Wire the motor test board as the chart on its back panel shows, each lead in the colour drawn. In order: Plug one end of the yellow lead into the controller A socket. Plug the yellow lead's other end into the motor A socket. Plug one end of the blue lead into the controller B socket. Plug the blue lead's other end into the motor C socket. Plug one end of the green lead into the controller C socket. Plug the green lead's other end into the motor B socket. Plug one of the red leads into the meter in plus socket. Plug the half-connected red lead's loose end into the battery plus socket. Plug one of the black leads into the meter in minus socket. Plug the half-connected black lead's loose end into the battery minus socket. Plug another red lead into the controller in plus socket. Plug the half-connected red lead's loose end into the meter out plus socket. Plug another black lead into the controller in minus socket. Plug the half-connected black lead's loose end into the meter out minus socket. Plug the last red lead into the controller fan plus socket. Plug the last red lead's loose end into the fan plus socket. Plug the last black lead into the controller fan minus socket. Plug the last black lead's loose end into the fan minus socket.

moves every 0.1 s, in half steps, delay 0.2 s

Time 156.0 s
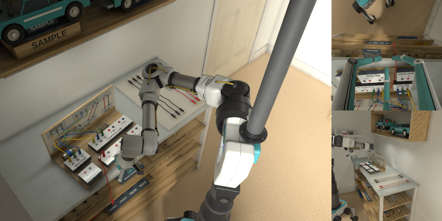C547 R468805433483596520403487480035t500476699i521512700m479512700e499726506

R510610456499540516500e504580442
R503624470499536516500e514578453
R499632484499528514500e521574465
R496636494500524512500e527572471
R494636498498520510500e529568473
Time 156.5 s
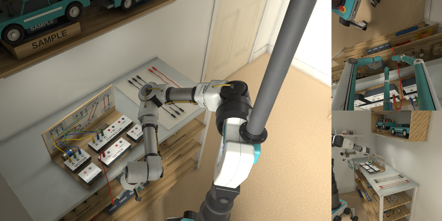C547 R470826424479594526403476509035t500476699i521512700m479512700e499743492

R492636500498520510500e531566471
R492632500498520510500e533564467
R492624502500518510500e533560463
R494602500500514510500e527548469
R496576500500510508500
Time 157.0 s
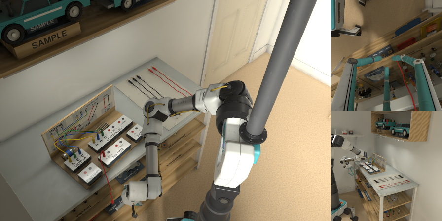C547 R468855424477593530408470525035t500476699i521512700m479512700e505758484

R498544498
hold
hold
hold
hold
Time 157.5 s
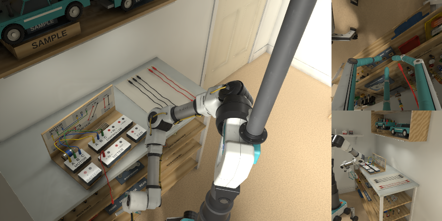C547 R467868424476592531411466530035t500476699i521512700m479512700e508763481

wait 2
R486502511502502502500i499499500m501500500
R467506525504502504500
R440510538506500504500
R424508545506500504500e486484499
R424502539504500504500e484480497
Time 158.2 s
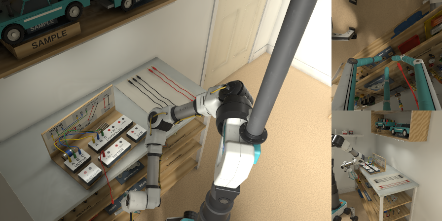C547 R464869427475591532412465530034t500476699i520512700m480512700e508762481

R439496530e486482499
R463494517
hold
R496498500
hold
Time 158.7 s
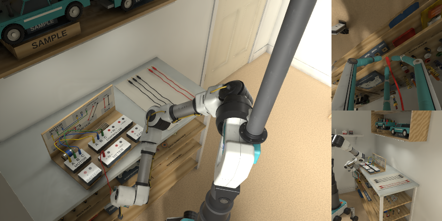C547 R450869434473590534412462530034t500476699i520511700m480512700e505759481

hold
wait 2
R498502502t500504500i495497500m504497500
R496504504
R496504504t500504500i495497500m504497500
Rt500504500i495497500m505497500
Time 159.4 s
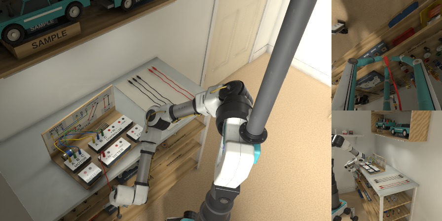C547 R450870434473590534412462529027t500479699i516509700m483510700e505759481

Rt500504500i495497500
Rt500504500i495497500m505497500
Rt500504501i495497500m505497500
Rt500504501i495497500m505497500
Rt500505500i495497500m505497500
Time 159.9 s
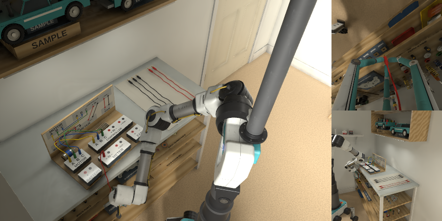C547 R449870435473590534412462529012t500485699i509505700m490506700e505759480

Rt500503499i497498499m502499499
Rt500507497i491495496m508495496
Rt500512495i485491492m514492493
Rt500514494i483489491m517491492
Rt500513495i484489492
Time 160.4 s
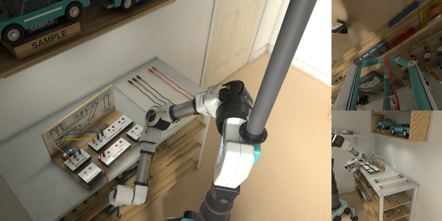C547 R449870435473590534412462529007t500488699i506505700m492504699e505759480

Ri485489493
hold
R506492492
R517480483
R523454475500496500500
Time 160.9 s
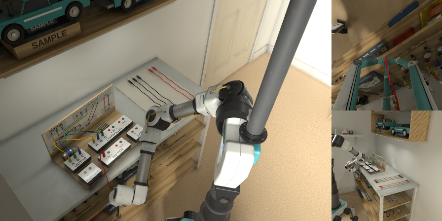C547 R449870435473590534412462529006t500488699i506505699m492504699e505759480

R519420475500492500500i485488492e481468523
R511392480500488498500e475450537
R500374488500486498500e470438543
R496368492500484496500e472434543
R494364494500482496500e474432541
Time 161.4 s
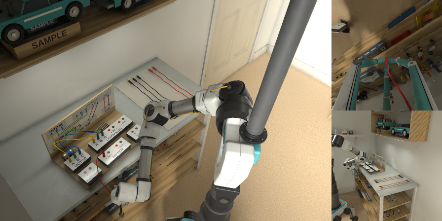C547 R452854430471590532410463524006t500488699i506504699m492504699e502753486

R492364494500482496500e477430537
R492364494502482498500i486487493e479430535
R492364494502482498500e479428531
R494364494500482498500e481428529
R492364494500484496500e483426527
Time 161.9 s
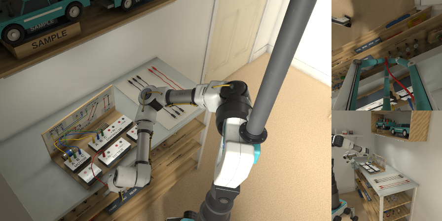C547 R450825429469591528407464512006t500488699i506504699m493504699e497738494

R492364496500484496500e485426525
R482368499500480496500e489424528
R466376509500476496500e495422534
R441398524500472496500e503428538
R416432537500468494500e510442542
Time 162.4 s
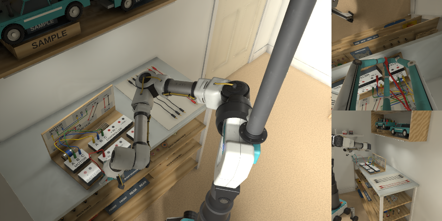C547 R447797429467592522406467498006t500488699i506504699m493504698e494722500

R400470548500466494500e515462539
R394500554498468496500i485487492m515493494e517480535
R406524550498474498500
R430546541498482498500
R457558528500490500500i484490493m515491494
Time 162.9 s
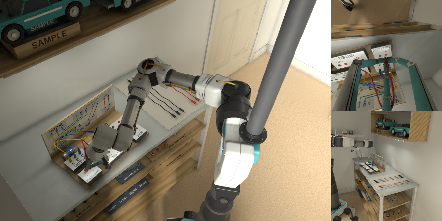C547 R427791438467593514407470477006t500488699i506504699m493504699e496714507

R477558517
R490544508
R498524502
hold
hold
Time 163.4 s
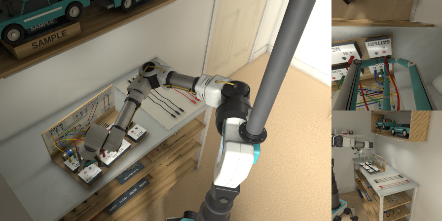C547 R421801443466593512408470473006t500488699i506505699m492504699e498719507

R502498498
hold
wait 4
R508504494496500494500
R512512490494500490500
R510514490494500490500m516492493
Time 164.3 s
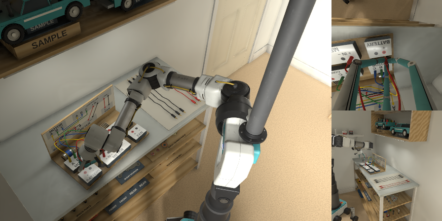C547 R421802442467594512408471473006t500488699i506505699m492504699e498719507

R504512494
R498508500
R498508502
R500508502
R502508498
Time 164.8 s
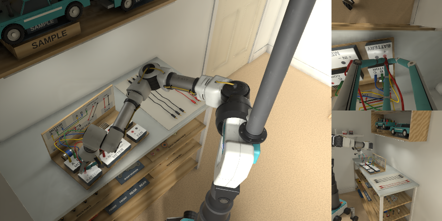C547 R422805442471595510407474474006t500488699i506505699m492504699e498720507

hold
hold
hold
hold
R498498502496500490500t500518493i478485488m523488489
R494498504493500478500t500520492i477484487m525487488
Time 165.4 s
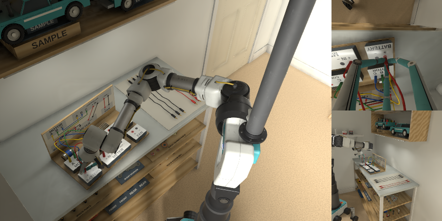C547 R422806442471595509407474474006t500488699i506505699m492504699e498721507

R490498504491500470500i476483487
R490498502491500468500m525486488e479480471
R492498502491500466500e479488465
R494500502489500468500e477490463
R498504500493500476500
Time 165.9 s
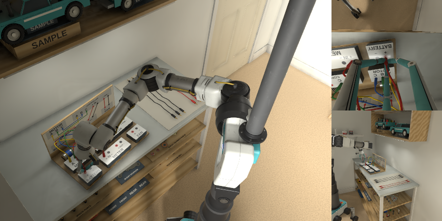C547 R421807442487599504404489475005t500489698i505505699m493504699e494718502

R502510500496500488500i478482488
R506516498
R506520498
R506522500
R506522500
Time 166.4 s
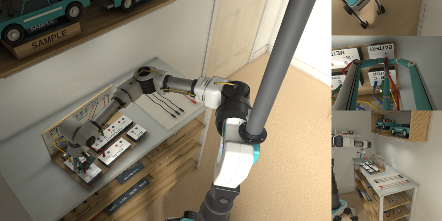C547 R421808442500600500403500475004t500489698i505505699m493504698e492719498

R508526500
R508530500
hold
Ri476485488m524486489
R506522502
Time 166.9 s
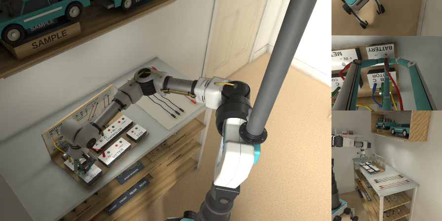C547 R421810442499600500403499475004t500489698i505505698m493504698e492720498

hold
hold
R504514500t500515495i482488492m518489492
R504508500t500505499i494496498m506496498
R502500500500500500500t500499500i501500500m499500500
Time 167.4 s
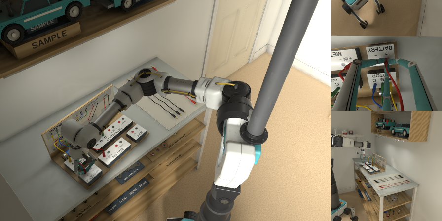C547 R421810442500600500403500475005t500489698i505505698m493504698e492720498

R504488498t500499500i501500500m499500500
R516464497t500498500i501500500m499500500
R536440491t500498500i501500500m499500500
R569426487i502500499m499500499
R599428484500502500500t500500499e528466559
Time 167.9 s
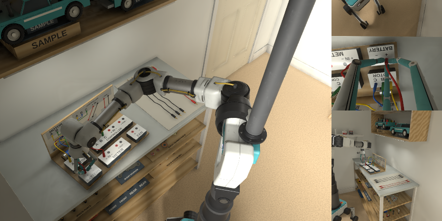C547 R423806442500600500403500475012t500486699i508507699m489507699e493718500

R614430496498508496500t500501500i504502500m499501499e537466570
R618432511494514492500t500499501i505502501m497502501
R615434531491520486500t500498501i505501501
R610436548489526482500m498501502
R603444568487530479500t500499500
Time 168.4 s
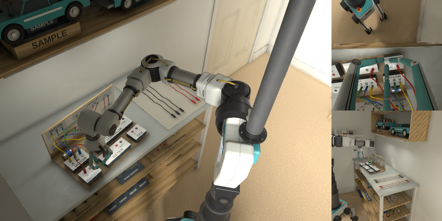C547 R445791442502600497402501482017t500485699i513508699m487507699e502711515

R597454582487532477500
R588468596489532478500e597482588
R582482607491530478500t500499500
R574492615491528478500m499500499
R569498619491528478500
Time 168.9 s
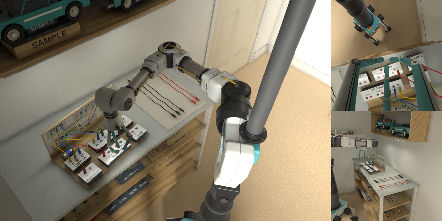C547 R466783459514598486401515504019t500484699i514508699m486508700e521708534

R567502619493528478500
R565502619493528478500
R565506619493526478500
R567510621493526478500e591490534
R567514619495526478500
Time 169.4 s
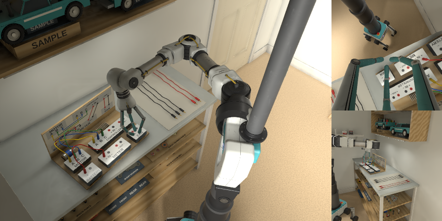C547 R482783485526593475408531522020t500483699i514508699m485508699e543707546

R567518619495526476500
R567524617497526476500
R567530617497524476500
R570536615497524478500
R568540613497522478500
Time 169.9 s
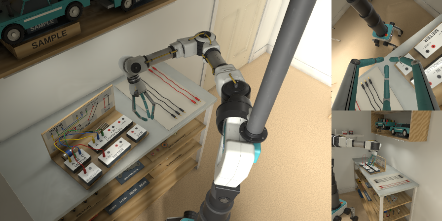C547 R497787510535587465420548537020t500483699i514508699m485508699e560706551

R568546611499522476500
R568548609499520476500
R568550609499520476500
R568554605499520478500
R560566594499518480500e474522495
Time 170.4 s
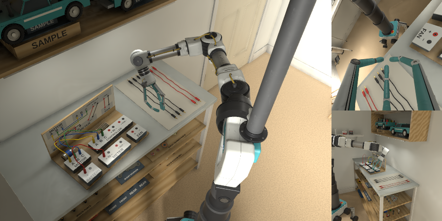C547 R512797534543579456437561547020t500483699i514508699m485508699e566708551

R549576576501514482500
R530574549500510488500
R517564523
R508538506
R504518498
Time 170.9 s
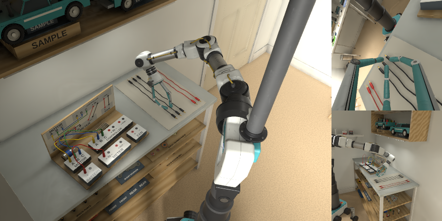C547 R521812548547572450450569552020t500483699i514508699m485508699e561713550

hold
hold
hold
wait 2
R510506488
R521518479502502500500
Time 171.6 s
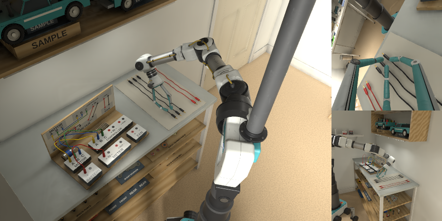C547 R521814549547573451449568553020t500483699i514508699m485508699e560714550

R529528471502504500500
R531532471
R525528475500504500500
R517522481
R508512488
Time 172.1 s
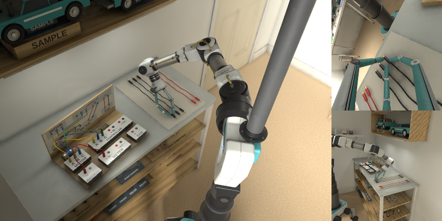C547 R526820544547573450451568554020t500483699i514508699m485508699e564715550

hold
Ri502502501m500502501
hold
Ri502503502m500503502
Ri502504502m500504502
Rt500506500i482492493m519492493
R504502496
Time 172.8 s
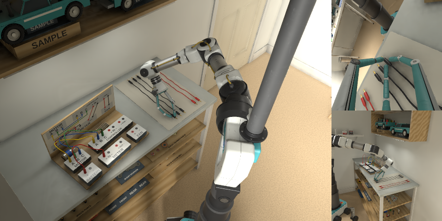C547 R527821543546573450451568554018t500483699i513506699m486506699e564715550

Ri484493493m515494493
Rt500502500i486498495m513499495
Rt500504500m513500496
Rt500505500
hold
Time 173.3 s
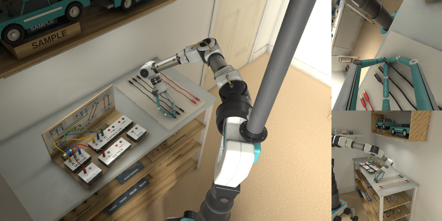C547 R527822543546573450451568554008t500489700i509503697m490503697e564715550

hold
Rt500500499
Rt500500498
hold
Rt500501498
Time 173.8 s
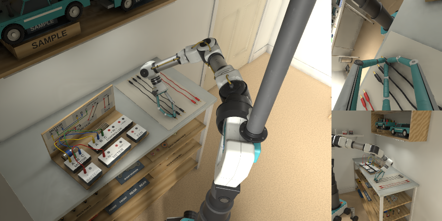C547 R527822543546573450451568554008t500488699i509503697m490503698e564715550

Rt500501499
Rt500502500
R504494496500500502500
R513486486504500504500
R525476475508500508500
R538476459517498515500
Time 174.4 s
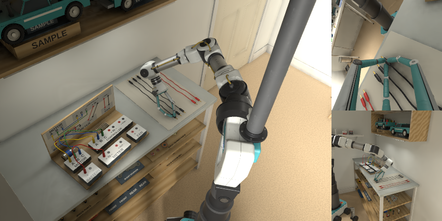C547 R527822543546573450451568554007t500490698i509503697m490503698e566714551

R548482450523498523500
R552488442529498527500
R554492440531500531500
R554494438531500531500
R554496438531500531500
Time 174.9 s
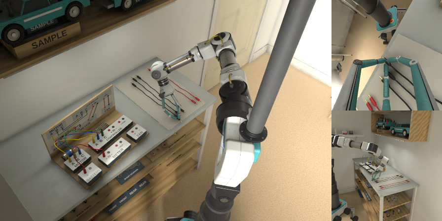C547 R535820535536586463442552563007t500490699i509503697m490503698e588704552

R552504442531498531500
R546514448529498531500
R536530457527498529500e553476484
R523546469525500527500
R515560479525500525500
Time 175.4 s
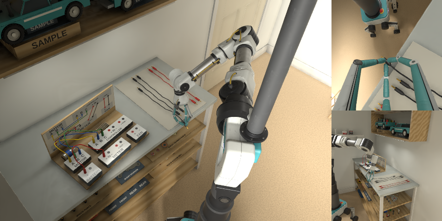C547 R544822525515598485433522571007t500490699i509503697m490503698e606694548

R513566482525500523500
R511558484521498521500
R509544486515498517500
R506526490510498512500
hold
